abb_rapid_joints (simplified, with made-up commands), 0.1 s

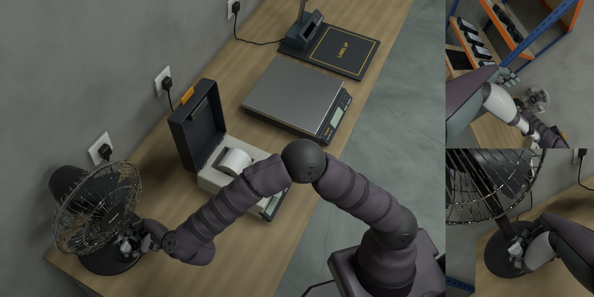R joints 9 38 3 90 69 -46 0, 753 -380 51, 79 0 -61, 0 -100 0, 12, tips 16 22 139, 16 61 140, 7 37 66, -9 36 58, -23 35 53. L joints -37 -24 -10 115 17 25 52, 467 77 490, 17 -97 -15, -97 -19 14, 114, tips 15 24 137, 21 -109 141, 4 -109 141, -13 -110 136, -28 -111 118. Torso joints 516. Camera 614 104 1136, -16 -56 -81, -96 27 1
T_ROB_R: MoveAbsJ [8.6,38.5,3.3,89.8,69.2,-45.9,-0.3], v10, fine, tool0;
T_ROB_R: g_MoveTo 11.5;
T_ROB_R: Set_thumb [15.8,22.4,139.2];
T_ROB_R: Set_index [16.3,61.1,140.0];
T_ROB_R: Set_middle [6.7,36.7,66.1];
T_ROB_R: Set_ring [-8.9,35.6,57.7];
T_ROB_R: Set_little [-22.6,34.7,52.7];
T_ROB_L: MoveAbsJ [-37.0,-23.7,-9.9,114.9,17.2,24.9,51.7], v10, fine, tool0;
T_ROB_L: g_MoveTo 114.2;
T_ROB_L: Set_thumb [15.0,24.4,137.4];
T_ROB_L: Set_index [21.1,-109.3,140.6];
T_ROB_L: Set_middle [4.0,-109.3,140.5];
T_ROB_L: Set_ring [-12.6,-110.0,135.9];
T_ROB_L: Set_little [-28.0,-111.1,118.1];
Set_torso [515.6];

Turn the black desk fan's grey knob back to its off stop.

T_ROB_R: MoveAbsJ [12.6,35.4,3.3,93.1,57.1,-32.4,1.5], v200, fine, tool0;
T_ROB_R: g_MoveTo 0.0;
T_ROB_R: Set_thumb [16.9,45.2,132.5];
T_ROB_R: Set_index [18.2,39.7,131.4];
T_ROB_R: Set_middle [7.1,38.1,65.1];
T_ROB_R: Set_ring [-8.9,36.8,57.9];
T_ROB_R: Set_little [-23.4,35.1,52.2];
T_ROB_L: MoveAbsJ [-36.9,-23.7,-9.8,114.9,17.2,24.8,51.8], v10, fine, tool0;
